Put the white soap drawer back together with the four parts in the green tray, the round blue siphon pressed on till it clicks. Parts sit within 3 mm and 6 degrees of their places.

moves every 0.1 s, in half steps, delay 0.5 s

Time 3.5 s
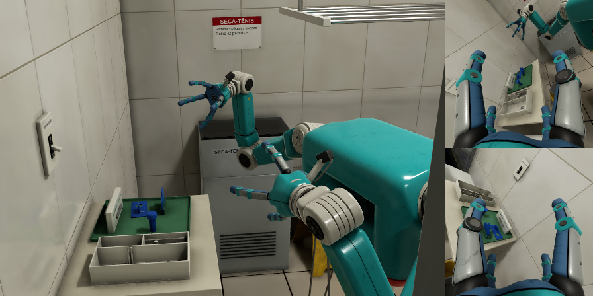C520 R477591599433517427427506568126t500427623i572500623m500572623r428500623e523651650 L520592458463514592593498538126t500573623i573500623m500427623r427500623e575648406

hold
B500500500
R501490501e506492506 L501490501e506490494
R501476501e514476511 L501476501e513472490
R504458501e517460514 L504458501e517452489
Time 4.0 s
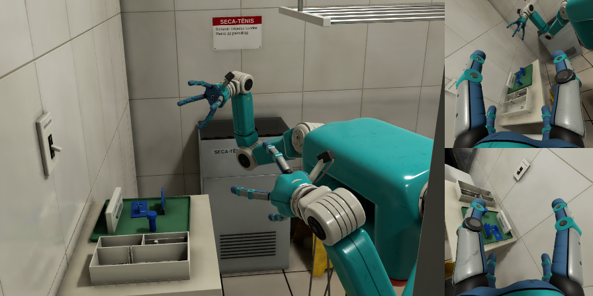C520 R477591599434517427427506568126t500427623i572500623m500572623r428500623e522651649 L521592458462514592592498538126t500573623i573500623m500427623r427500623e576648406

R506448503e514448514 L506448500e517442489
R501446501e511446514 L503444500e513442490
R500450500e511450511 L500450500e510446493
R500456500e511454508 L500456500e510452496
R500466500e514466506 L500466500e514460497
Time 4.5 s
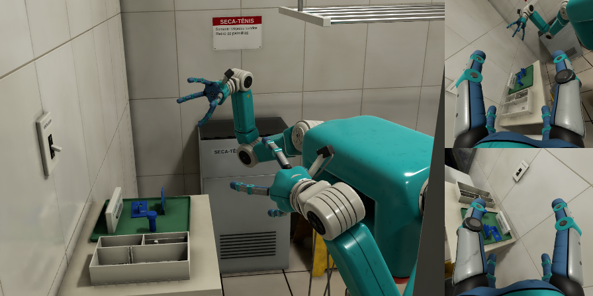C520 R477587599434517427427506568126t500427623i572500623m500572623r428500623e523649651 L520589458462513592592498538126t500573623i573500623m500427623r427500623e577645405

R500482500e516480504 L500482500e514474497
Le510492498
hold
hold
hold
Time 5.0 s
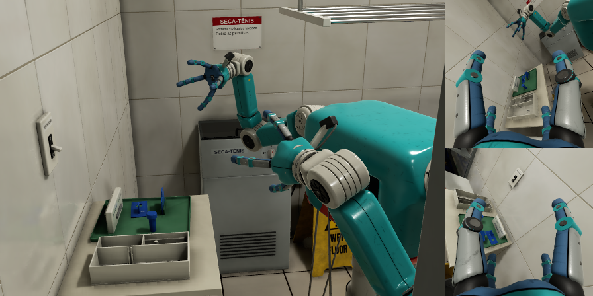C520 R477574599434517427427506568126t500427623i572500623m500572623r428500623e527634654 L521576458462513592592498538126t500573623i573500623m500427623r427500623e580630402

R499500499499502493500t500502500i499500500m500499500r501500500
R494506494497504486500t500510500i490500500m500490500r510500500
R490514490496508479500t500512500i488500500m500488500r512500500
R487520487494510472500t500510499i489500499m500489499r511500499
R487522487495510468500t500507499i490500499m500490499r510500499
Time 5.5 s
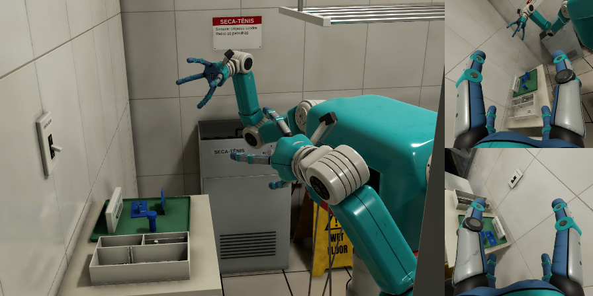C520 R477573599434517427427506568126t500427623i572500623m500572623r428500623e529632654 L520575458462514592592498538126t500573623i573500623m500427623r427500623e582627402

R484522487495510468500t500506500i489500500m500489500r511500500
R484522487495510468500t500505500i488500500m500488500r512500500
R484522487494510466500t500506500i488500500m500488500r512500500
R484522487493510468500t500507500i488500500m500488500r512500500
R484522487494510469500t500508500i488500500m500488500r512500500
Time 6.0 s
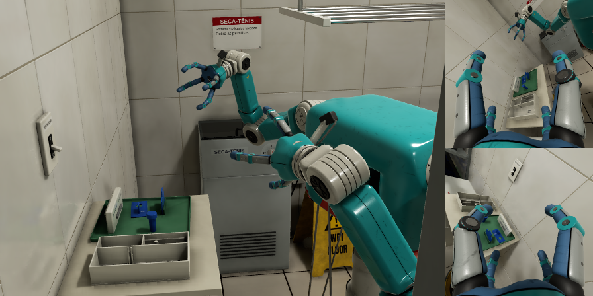C520 R474578596434527430434522572106t500440623i559500623m500559623r441500623e529629656 L521575458462514592592498538126t500573623i573500623m500427623r427500623e582627402

R484522487495510468500t500508500i488500500m500488500r512500500
R484522487494510466500t500509500i488500500m500488500r512500500
R484522487493510468500t500510500i488500500m500488500r512500500
R484522487494510469500t500512500i488500500m500488500r512500500
R484522487495510468500t500512500i495500500m500495500r505500500
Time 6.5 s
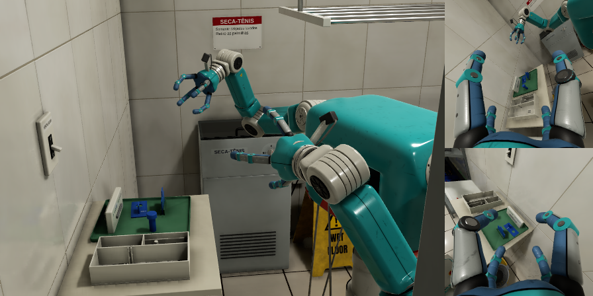C520 R470585593438543434451544575080t500450623i543500623m500543623r457500623e528622658 L521575458462514592592498538126t500573623i573500623m500427623r427500623e582627402

R483522489494510466500t500512500i495500500m500495500r505500500
R483522489493510468500t500505500i497500499m500497499r503500499
R484522487494510469500t500511496i480500492m500480492r520500492
R484522487495510468500t500503500i499500500m500499500r501500500
R484522487494510469500t500511496i487500494m500487494r513500494
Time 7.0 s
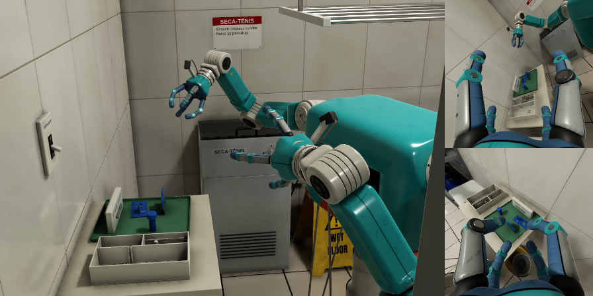C520 R465592589448558437475560576048t500465623i526500623m500526623r474500623e526615659 L521575458462514592592498538126t500573623i573500623m500427623r427500623e582627402

R484522487494510469500t500522488i475500482m500475482r525500482
R484522487494510466500t500499502i507500503m500507503r493500503e484482490
R483522486494510466500i515500507m500515507r485500507e481486487
R483522486494510469500
R483524486494510469500t500495502
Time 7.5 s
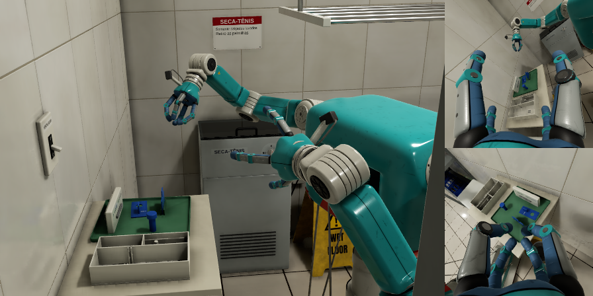C520 R461599586462569438503568573025t500477622i516500621m500516621r484500621e522607658 L521575457462514592592498538126t500573623i573500623m500427623r427500623e582627402

R484524487494510469500
R484526487494510466500
R484528485494510466500
R484534482494510469500
R484540479494510469500
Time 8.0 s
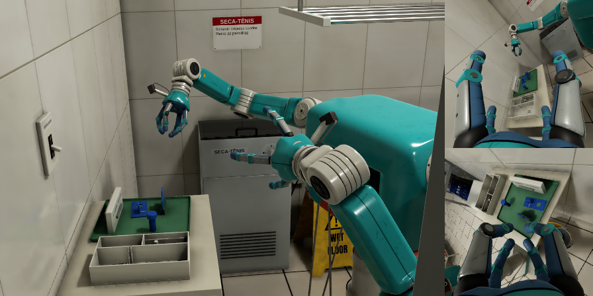C520 R456606582478574436531567568029t500478623i520500623m500521623r480500623e517604654 L521575458462514592592498538126t500573623i573500623m500427623r427500623e582627402

R486550475495508470500
R488560472497508475500
R494554475498506484500
R500540483497502494500
R503520491
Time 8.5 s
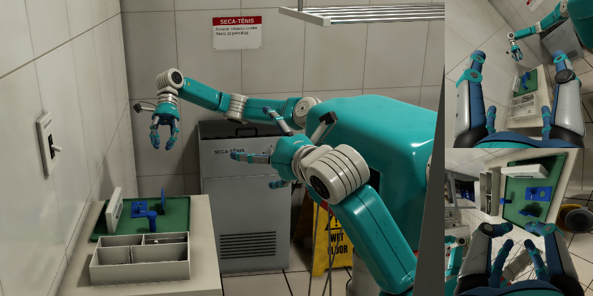C520 R452615578495574433556557560031t500478623i522500623m500522623r478500623e509607647 L520575457462514592592498538126t500573623i573500623m500427623r427500623e582627402

hold
hold
hold
hold
hold
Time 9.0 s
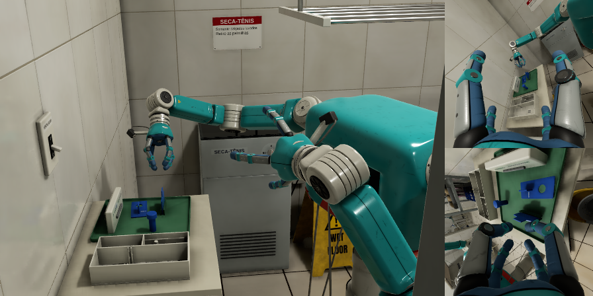C520 R450629572504572431568549555031t500478623i522500623m500522623r478500623e506614642 L521575457462514592592498538126t500573623i573500623m500427623r427500623e582627402

R501494501
R503492503
hold
hold
hold
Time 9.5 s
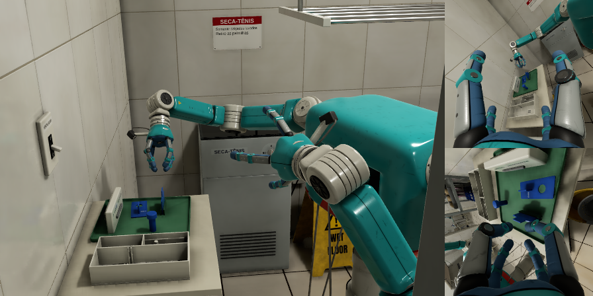C520 R450629571504572431568549555031t500478623i522500623m500522623r478500623e506614642 L520575458462514592592498538126t500573623i573500623m500427623r427500623e582627402

R503508489
R507520476
R512532462
R515540456501500501500
R512540456
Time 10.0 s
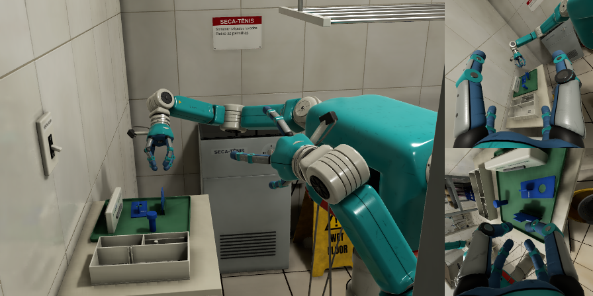C520 R450628572504572431568549555031t500478623i522500623m500522623r478500623e506614642 L521575458462514592592498538126t500573623i573500623m500427623r427500623e582627402

R511536460t500501500i499500500m500499500r501500500
R507528470t500510496i487500494m500487494r513500494
R505520480t500503500i498500500m500497500r502500500
R503508489t500512495i483500492m500483492r517500492
Rt500497501i504500502m500503502r496500502
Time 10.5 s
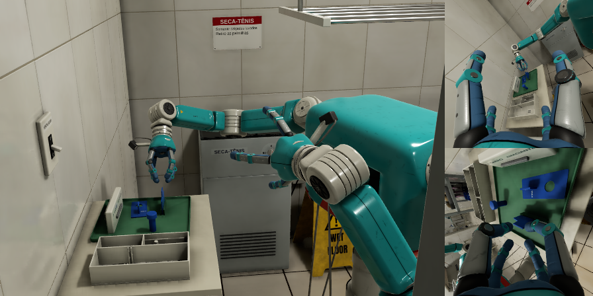C520 R452636563503573431567549555031t500478623i522500623m500522623r478500623e506618640 L520575458462514592592498538126t500573623i573500623m500427623r427500623e582627402

Rm500505502
Rt500498503i508500504m500504504r496500504
Rm500499502
Rt500503501i502500501r503500501
Rt500505500m500495500r504500500
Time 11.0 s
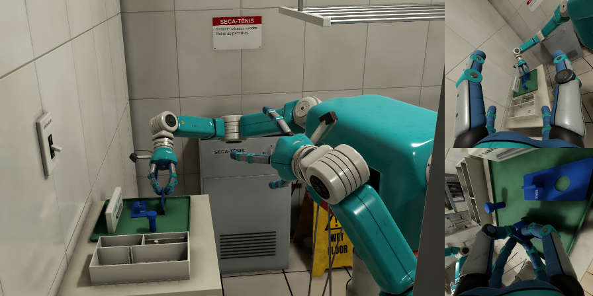C520 R453643557503573431568549555012t500487620i512500619m500511619r488500619e505622637 L520575458462514592592498538126t500573623i573500623m500427623r427500623e582627402

Rt500505500m500495500r505500500
Rt500505500m500495500r505500500
Rt500505500m500495500r505500500
Rt500505500m500495500r505500500
Rt500500499
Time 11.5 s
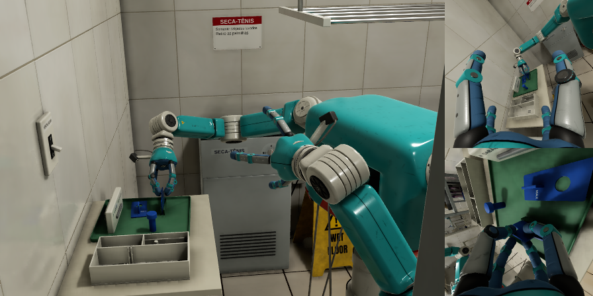C520 R453643557503573431568549555016t500485623i519500623m500515623r485500623e505622637 L520575457462514592592498538126t500573623i573500623m500427623r427500623e582627402

Rt500516489i477500487m500476483r523500484
Rt500530473i459500466m500461458r539500459
Rt500537460i457500448m500458437r542500439
Rt500535462i463500457m500459439r541500441
Rt500534464
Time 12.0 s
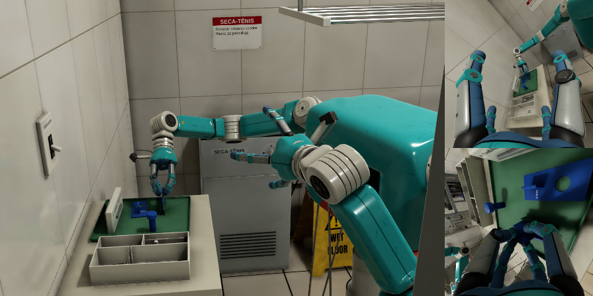C520 R453642557503573431568549555005t500491624i519500623m500509624r490500624e505622637 L521575458462514592592498538126t500573623i573500623m500427623r427500623e582627402

Ri463500458
Rt500533465
hold
R501494501
R501478501
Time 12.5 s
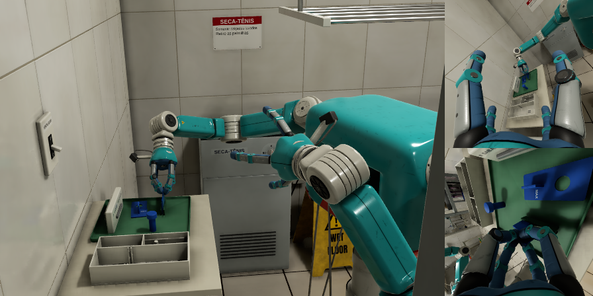C520 R453642557503573431568549555000t500494621i509500618m500506622r494500622e505622637 L521575458462514592592498538126t500573623i573500623m500427623r427500623e582627402

R501458499
R501438490
R498430476
R495444451
R492464425
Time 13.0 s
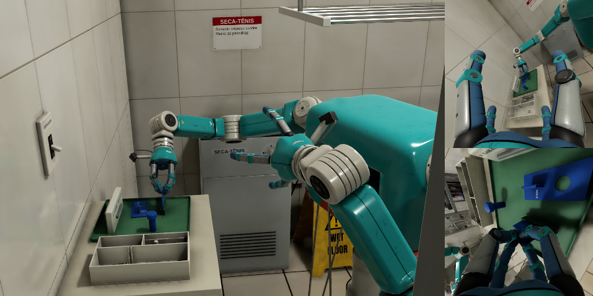C520 R453642557504573431568549555000t500494621i509500618m500506622r494500622e505622637 L520575458462514592592498538126t500573623i573500623m500427623r427500623e582627402

R489478408t500533466i464500459m500459438
R489486403
R491490401
R491492401500498503500
R491492401
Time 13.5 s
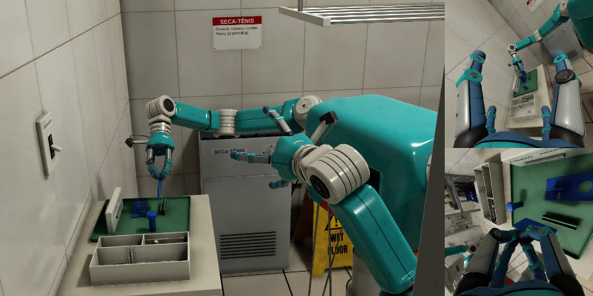C520 R452628549504573431568549555000t500494621i509500618m500506622r494500621e500616632 L521575458462514592592498538126t500573623i573500623m500427623r427500623e582627402

R491490401
R491490401
R491490401t499533467i464500460m499459437
R489492403
R489492405
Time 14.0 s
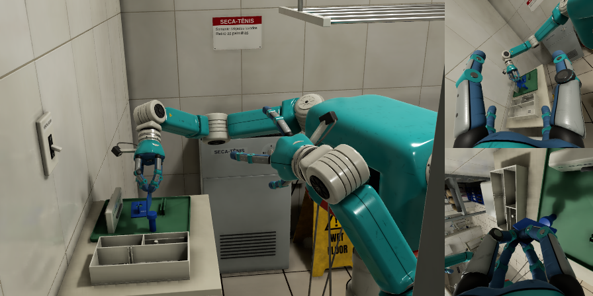C520 R448626522504573431567549556000t500494621i509500618m500506622r494500621e490614611 L520575458462514592592498538126t500573623i573500623m500427623r427500623e582627402

R491492407500500503500
R493496415
R495512445
R496522476500500500500
R499516496t499533467m499459436
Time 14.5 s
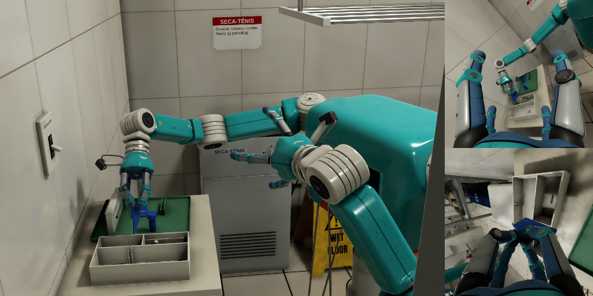C520 R445624495505572431567549556000t500494621i509500618m500506622r494500621e487608586 L520575458462514592592498538126t500573623i573500623m500427623r427500623e582627402

hold
R503498500
hold
R500498500t499533467i464500461m499459435
R497500500503496494500t499533467m499459435
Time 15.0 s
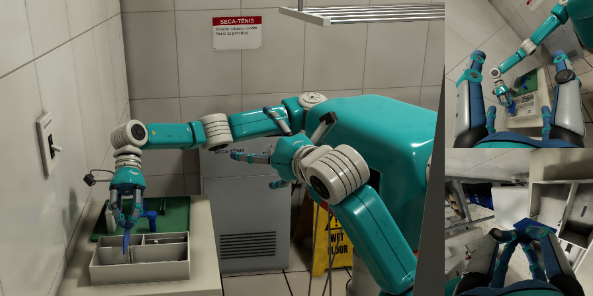C520 R442628480505573431567549556000t500494621i509500618m500506622r494500621e491602566 L520575458462514592592498538126t500573623i573500623m500427623r427500623e582627402

R496502499506492489500t499533467m499459435
R499504499506492489500t499533467m499459435
R504506499503494494500t499533467i465500461m499459435
R504506501t499533467m499459434
R500506503t499533467m499459434
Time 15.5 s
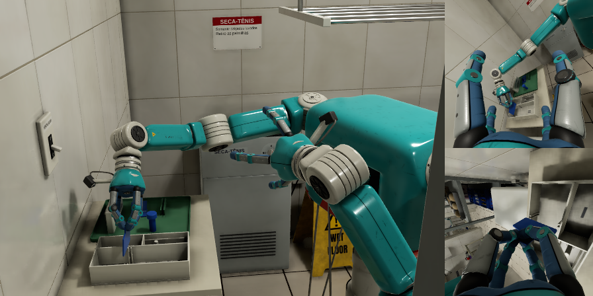C520 R442628479505573432567549557000t500494621i508500618m500506622r494500621e491602566 L520575458462514592592498538126t500573623i573500623m500427623r427500623e582627402

R500506503t499533467m499459434
R500504500t498532467m499459434
R497502503t498532468i465500462m499459434e525470463
R501502501t498532468m499459434e518480470
R504506499t498532468m499459434e500508500
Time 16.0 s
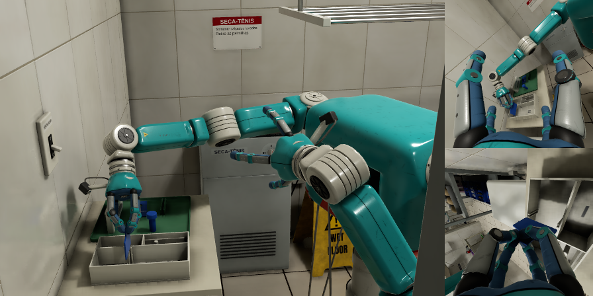C520 R442631479514574434566543561000t500494621i508500618m500506622r494500621e495594554 L520575458462514592592498538126t500573623i573500623m500427623r427500623e582627402

R501508501t498532468m499459434r540500441e490522516
R501508501t498532468m499459434e489522517
R501510501t498532468m499459434e494518511
R503516500t498532468m499460433e496512501
R503520500t498532468i465500463m499460433
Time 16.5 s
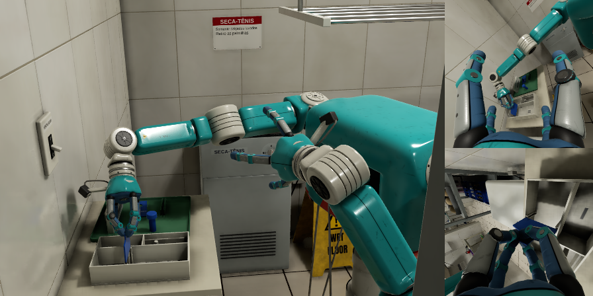C520 R442633479514574434566543562000t500494621i508500618m500506622r494500621e498591549 L521575457462513592592498538126t500573623i573500623m500427623r427500623e582627402

R501496499t498532468m499460433
Rt498532468m499460433
Rt498532469m499459434
R503498503t498532469m499460433
Rt498532469m499460433
